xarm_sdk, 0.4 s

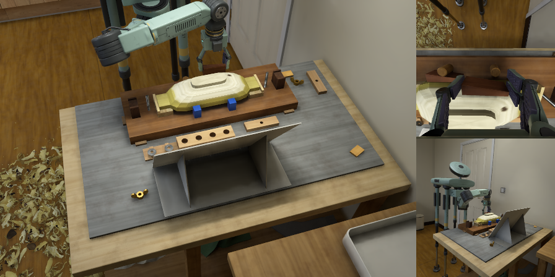R 437 178 130, -1 0 -100, 0 100 -1, 84. Base. Camera 1543 -171 1120, -60 18 -78, 28 96 1
arm.set_servo_cartesian([436.8, 178.0, 129.5, -179.7, -0.4, 179.9])
arm.set_gripper_position(592)
base.move(0.0, 0.0, 0.0)

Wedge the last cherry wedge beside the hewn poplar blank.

arm.set_servo_cartesian([437.1, 178.2, 124.3, -179.9, -0.4, 179.9])
arm.set_gripper_position(517)
base.move(0.1, 0.0, 0.0)
